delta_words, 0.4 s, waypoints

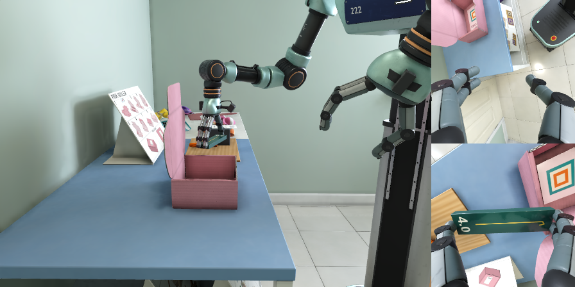R -11 260 1084, 0 100 0, -39 0 -92, 126, tips 0 -86 138, 12 86 140, -12 86 140. L 231 118 528, -35 85 39, 84 47 -26, 79, tips 0 48 145, 12 -48 146, -12 -48 146. Base. Camera 373, 0 24 97, 100 0 0

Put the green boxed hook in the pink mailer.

R left 4 near 86 ccw 14t500512506i500490505m500490505 L right 0 tipaway 0 open 1t500499500i500500500m500500500 B500500500
